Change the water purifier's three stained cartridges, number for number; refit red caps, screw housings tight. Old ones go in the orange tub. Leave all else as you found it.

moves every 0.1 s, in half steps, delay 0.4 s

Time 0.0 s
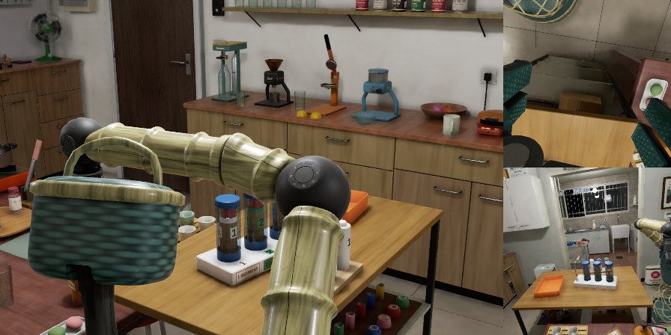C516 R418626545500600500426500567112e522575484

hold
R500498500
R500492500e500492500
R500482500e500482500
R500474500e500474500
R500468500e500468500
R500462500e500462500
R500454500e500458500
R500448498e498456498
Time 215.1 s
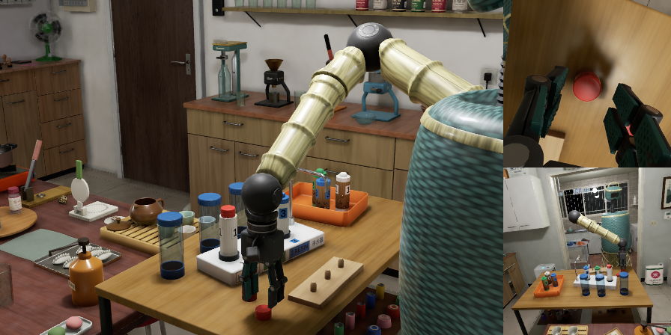C516 R504661564500600500416500555053e571537639

R500542498
R500542498
R498530498
R500516498
hold
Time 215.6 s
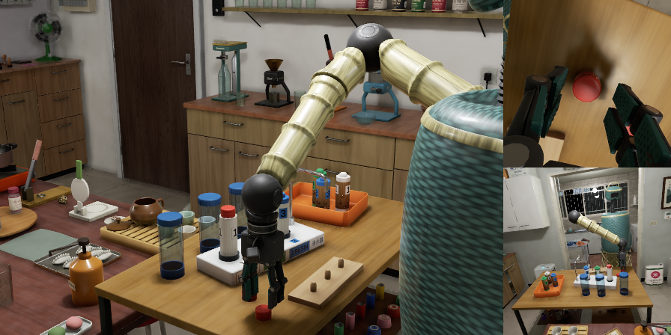C516 R504662564500600500416500555053e570538639

R500500500
R500500500500500500460
R500500500500500500460
R500500500500500500460
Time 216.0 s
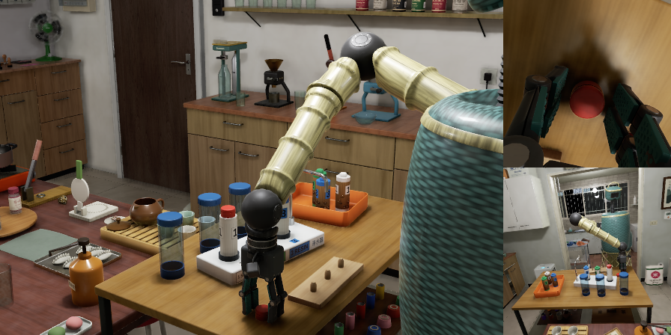C516 R504669564500600500416500555053e567542639

R500500500500500500466
hold
hold
hold
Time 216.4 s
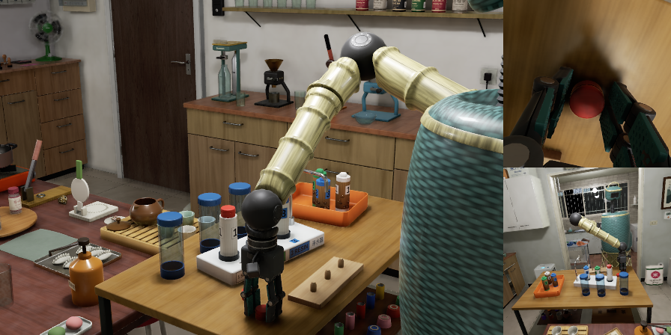C516 R504669564500600500416500555035e567542639

hold
R500476500
R499448504
R500424520
R498414540
R496414560
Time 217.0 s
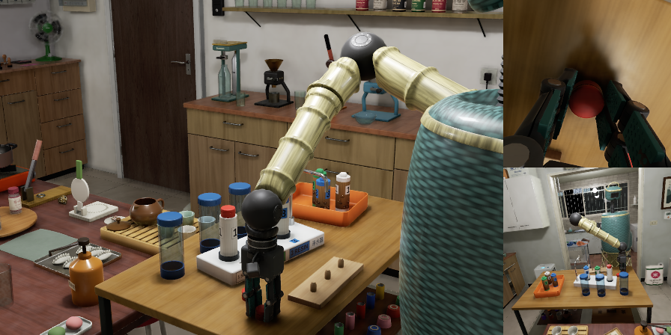C516 R504669564500600500416500555034e567542639

R496422575
R494430582
R493436586
R495442589
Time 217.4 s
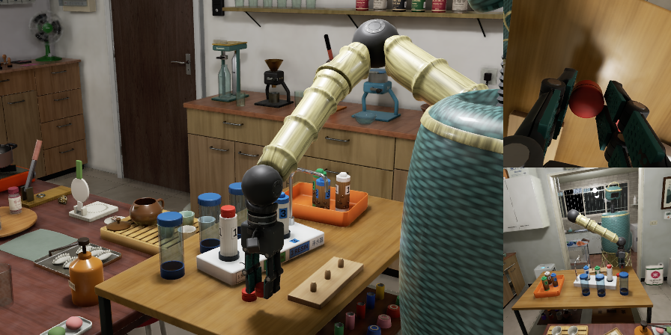C516 R504654569500600500416500555034e576534641

R497444591
R494444593
R494444593
R494446593
